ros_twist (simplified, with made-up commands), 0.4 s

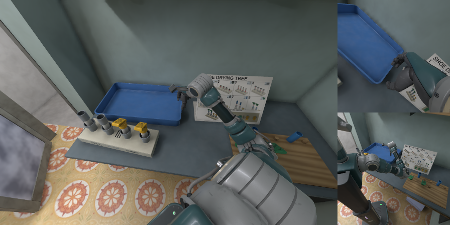R 459 -397 1013, 8 7 -99, 88 -48 3, 54, tips 15 13 124, 24 81 125, 6 81 125, -10 40 66, -21 39 59. Base. Head -37 48. Camera 115 -53 1476, 53 -40 -75, -60 -80 0

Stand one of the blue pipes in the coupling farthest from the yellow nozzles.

twist: {linear: {x: -0.170, y: -0.168, z: -0.031}, angular: {x: 0.03, y: 0.05, z: -0.65}}
gripper: {position: 0.054}
thumb: {thumb_x: 0.000, thumb_y: 0.000, thumb_z: 0.000}
index: {index_x: 0.000, index_y: 0.000, index_z: 0.000}
middle: {middle_x: 0.000, middle_y: 0.000, middle_z: 0.000}
ring: {ring_x: 0.000, ring_y: 0.000, ring_z: 0.000}
little: {little_x: 0.000, little_y: 0.000, little_z: 0.000}
cmd_vel: {linear: {x: 0.000, y: 0.000}, angular: {z: 0.000}}
head: {pan: 0.00, tilt: 0.00}
